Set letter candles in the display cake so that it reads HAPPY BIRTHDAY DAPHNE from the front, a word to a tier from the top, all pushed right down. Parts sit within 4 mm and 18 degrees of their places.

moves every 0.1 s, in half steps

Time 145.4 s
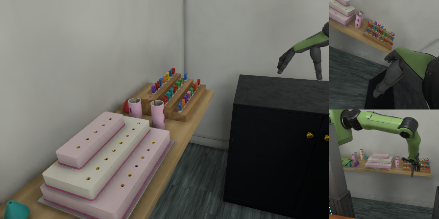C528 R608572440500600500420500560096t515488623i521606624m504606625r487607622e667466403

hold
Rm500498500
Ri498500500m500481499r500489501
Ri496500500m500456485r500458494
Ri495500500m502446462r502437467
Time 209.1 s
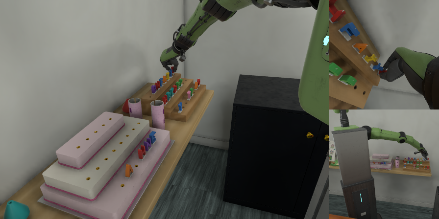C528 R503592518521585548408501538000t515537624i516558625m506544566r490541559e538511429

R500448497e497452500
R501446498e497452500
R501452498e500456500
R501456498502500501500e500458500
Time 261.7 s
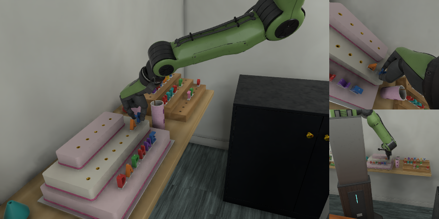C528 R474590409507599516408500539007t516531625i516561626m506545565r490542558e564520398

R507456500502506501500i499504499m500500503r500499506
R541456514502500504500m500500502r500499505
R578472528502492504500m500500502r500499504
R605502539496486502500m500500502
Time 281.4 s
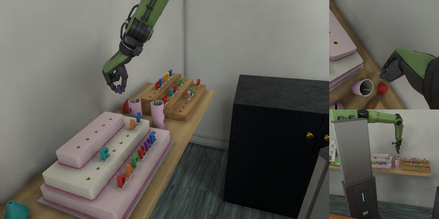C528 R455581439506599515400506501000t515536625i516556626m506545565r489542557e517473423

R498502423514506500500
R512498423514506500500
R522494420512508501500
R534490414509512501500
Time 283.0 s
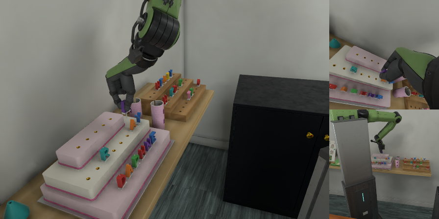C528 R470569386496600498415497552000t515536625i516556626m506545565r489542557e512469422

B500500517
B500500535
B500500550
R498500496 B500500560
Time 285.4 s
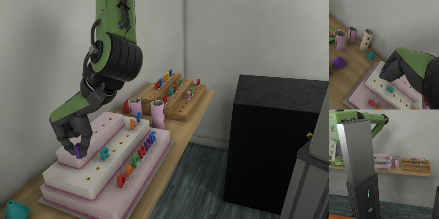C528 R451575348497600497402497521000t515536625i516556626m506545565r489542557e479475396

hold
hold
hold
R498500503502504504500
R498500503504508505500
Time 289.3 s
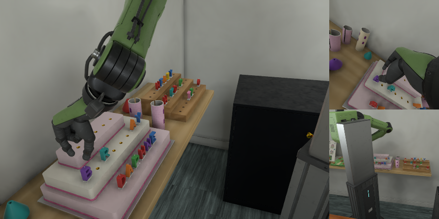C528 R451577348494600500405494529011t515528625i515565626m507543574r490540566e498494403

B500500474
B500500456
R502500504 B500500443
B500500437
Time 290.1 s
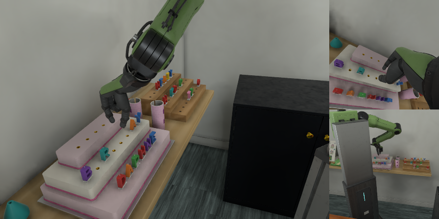C528 R467577381494600502417494555011t515528625i515565626m507543574r490540566e527493421

hold
R498500496
hold
hold
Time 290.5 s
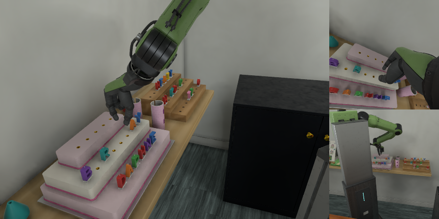C528 R468577383494600502418494556011t515528625i515565626m507543574r490540566e529494421

hold
hold
R490502522508500499500
R480506547516498499500
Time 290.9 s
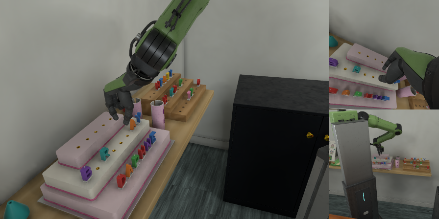C528 R467577384494600504417493556011t515528625i515565626m507543574r490540566e529494421

R467510575524498497500
R458514598529498496500
R456520611527498497500
R456524618522496496500
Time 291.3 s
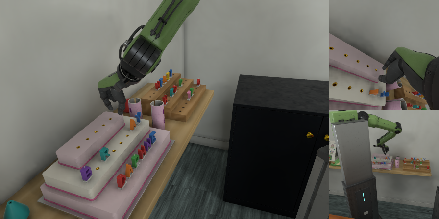C528 R459580405496597523416485552011t515528625i515565626m507543574r490540566e525492421

R462530620513492495500
R468536622503484495500
R478528622496474492500
R491516621491468489500
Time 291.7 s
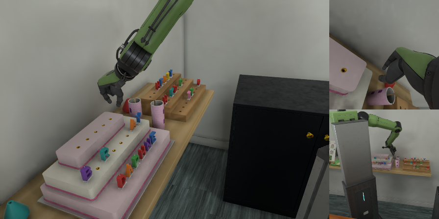C528 R452588432498596527410487541011t515528625i515565626m507543574r490540566e522488422

R510508612486468485500
R530502599481472485500
R544496587479478488500
R557490576479484492500
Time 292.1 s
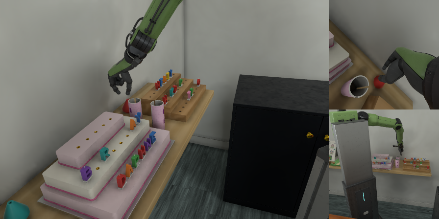C528 R456588452504599516403500524011t515528625i515565626m507543574r490540566e521484422

R568488570479490495500
R576484566480494498500
R585482564482498502500
R588484559487502505500
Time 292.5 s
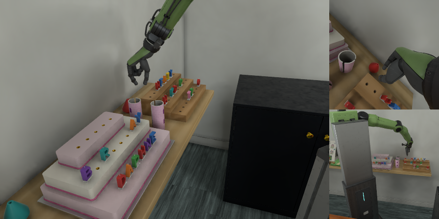C528 R473585469505600500401505516011t515528625i515565626m507543574r490540566e527489423

R578490545491504506500
R559496531497506505500
R531498515499504502500
R509500504
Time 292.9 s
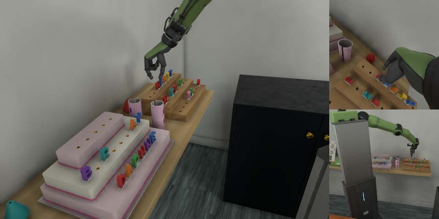C528 R486584476502600495402503519011t515528625i515565626m507543574r490540566e532495421

R500500500
hold
hold
R500510500502506501500
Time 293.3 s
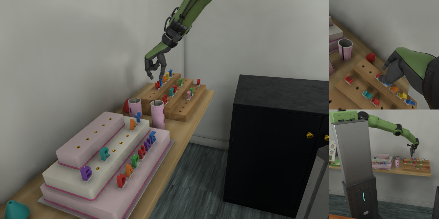C528 R486584476502600496402503520011t515528625i515565626m507543574r490540566e532495421

R500522497503512500500
R500530497504516501500
R500534500504520501500
R501532498504518501500
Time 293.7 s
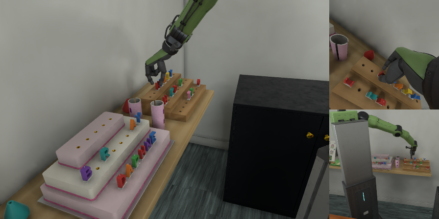C528 R486591476501600498405502532011t515528625i515565626m507543574r490540566e533497421

R501524498504512501500
R500514500503508502500
hold
hold
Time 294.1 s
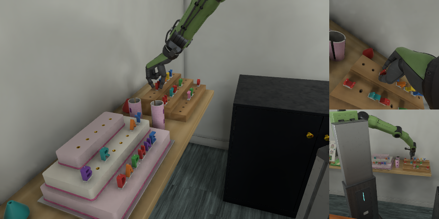C528 R486593476500600500407500537011t515528625i515565626m507543574r490540566e534499420

hold
Rt500506500i501494500
hold
Rt500506500i501494500
Rt500505500i500494500
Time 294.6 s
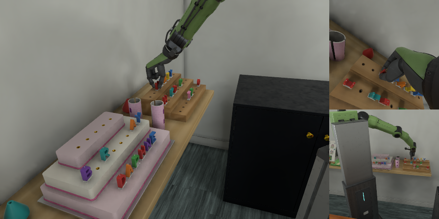C528 R486593476500600500407500537001t515535625i516559626m507543574r490540566e534499420

Rt500505500i500494500
Rt500502499i500497499
Rt500506497i501494497m500500499r500500499
Rt500508497i501492497m500500497r500500497
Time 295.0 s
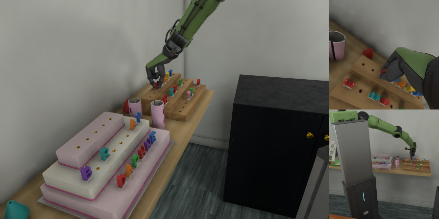C528 R486593476500600500407500537000t515535624i516557625m507543573r490540565e534499420

Rt501509497
Rt501508498m500500497r500500497
Rm500500497r500500497
Rm500500497
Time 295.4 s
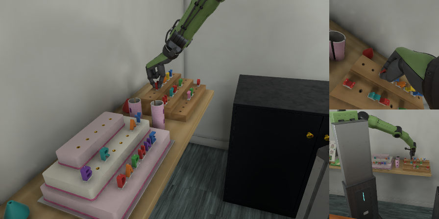C528 R486593476500600500407500537000t515536624i516557626m507544569r490540561e534499420

Rm500500497r500500497
R500496497
R500484497m500500497r500501498e500484500
R501472498e500472500
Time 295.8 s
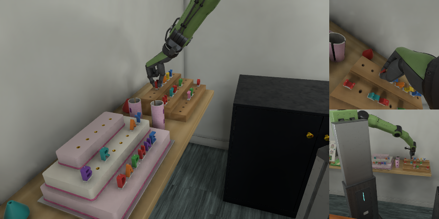C528 R486591476500600500407500537000t515536624i516557626m507544566r490541558e534497420

R501470498e500470500
R501482498m500501499r499501499
R500494500
hold
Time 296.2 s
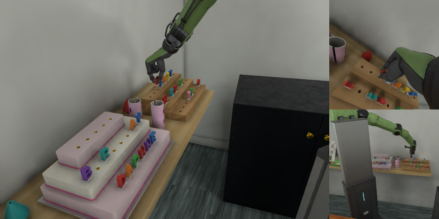C528 R486588476500600500407500537000t515536624i516557626m507545565r490542557e534493420

hold
hold
R500476500497490498500
R497454498492478497500
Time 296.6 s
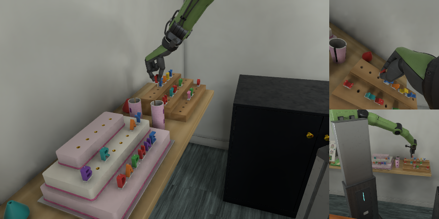C528 R486584476501600498405502532000t515536624i516557626m507545565r489542557e534492420

R472454478493468495500
R444468451497462493500
R423494429503466492500
R415514416512474494500
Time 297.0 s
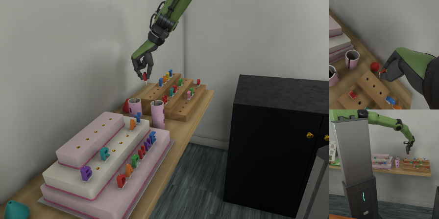C528 R473580464507600499400507507000t515536624i516557626m507545565r489542557e528484423

R420520412517480497500
R429518413518484498500
R438512418522490500500
R442506418522494503500
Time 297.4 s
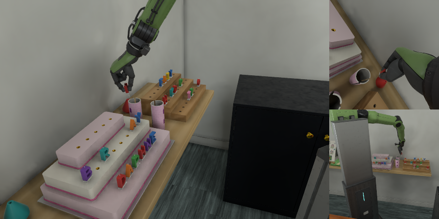C528 R458584446507599515400507498000t515536624i516557626m507545565r489542557e520477423

R450500418523496506500
R459494415523496506500
R467486408521498508500
R475476400518502510500
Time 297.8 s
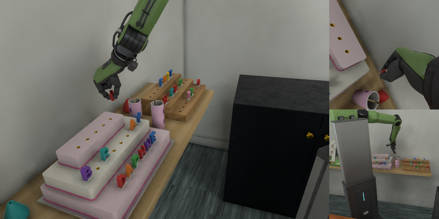C528 R450582427502595531400503497000t515536624i516557626m507545565r489542557e516475422

R486468390512506511500
R500464385503508510500
R517468382489512509500
R531478385477518508500
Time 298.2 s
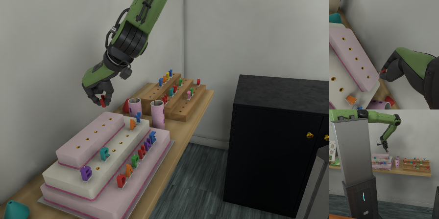C528 R451575402497596529400496505000t515536624i516557626m507545565r489542557e514475421

R548488397465526508500
R555496411459532506500
R551502433463530504500
R539504454473524500500
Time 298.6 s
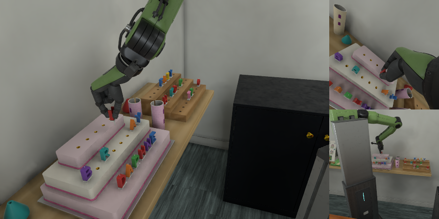C528 R461574385498600506403496526000t515536624i516557626m507545565r489542557e520480422

R522504476484514501500
Rt502507498
hold
hold
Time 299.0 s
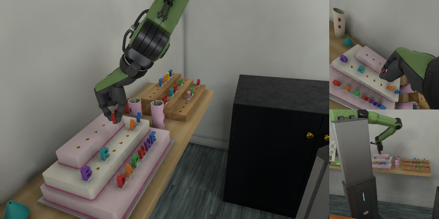C528 R464575381498600499405498532000t515536624i516557626m507545565r489542557e523482422

hold
R500508503502502501500
R499520504502506501500
R502532501502510501500
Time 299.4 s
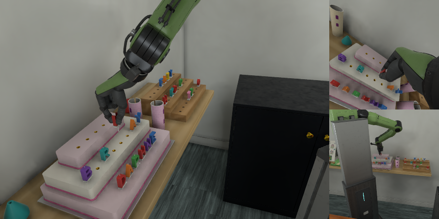C528 R464578382497600500406497535000t515536624i516557626m507545565r489542557e528487421

R502536497501512498500
R501534496
R497528498500504497500
R496524499
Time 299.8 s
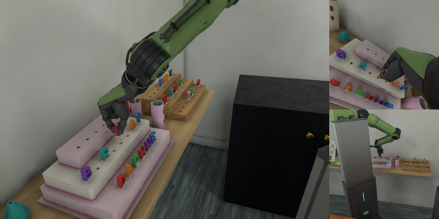C528 R464584382499600501408498540000t515536624i516557626m507545565r489542557e538502416

R498520499498500499500
R500518500
R500520500
R498520499500498500500
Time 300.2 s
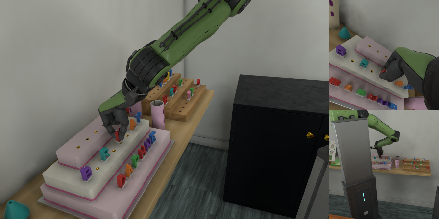C528 R464589381500600500408500539000t515536624i516557626m507545565r489542557e540507413

R498518499500498500500
R500510500
R502504501500500500500
hold
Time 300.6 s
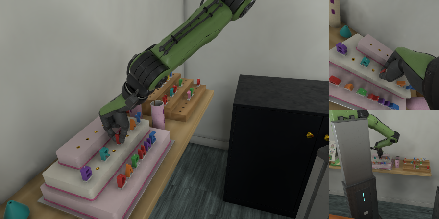C528 R464591381500600499408500539000t516536624i516556626m507545565r489542557e541509411

hold
R499500502t500505499i501494498
R499498502t500502499i500498499
R500498500t500499500i500501500
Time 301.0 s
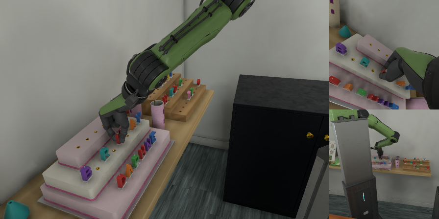C528 R464591382500600500408500539001t515535624i516557626m507545565r489542557e541509411

Rt500498500i499502500
R501496498t500497500i499503500
R500492500t500496500i499504500
R500476500502500501500t500495500i499507500m500500502r500499504
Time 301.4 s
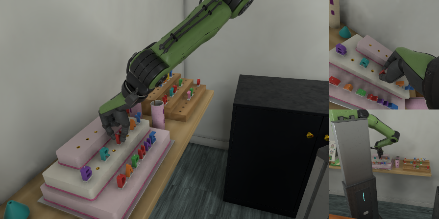C528 R464590382500600500408500539005t515532625i516560626m507545565r489542557e541508412

R499458504502498504500t500497500m500499507r500499505
R485450531508490503500r500499506
R471456563513480502500i500501500m499501504r501499505
R457480589517474497500m499500502
